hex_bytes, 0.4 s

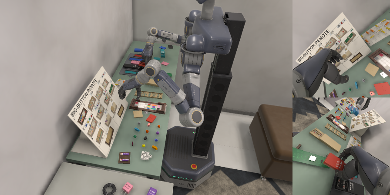R 45 823 1419, 0 100 0, -29 0 -96, 37, tips 16 20 125, 24 72 125, 6 72 125, -10 43 56, -22 42 51. L -61 711 877, -1 100 0, 96 1 -29, 60, tips 15 -9 124, 21 -84 126, 4 -84 125, -12 -85 122, -28 -87 109. Base. Camera 915, 2 63 77, 100 -3 0

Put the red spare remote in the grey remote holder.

7737257DB7F5800AC8C678008008008008008008008008008008008008008008007FE8028058057F88015F28008008008008008008008008008008008008008008007F98057FC
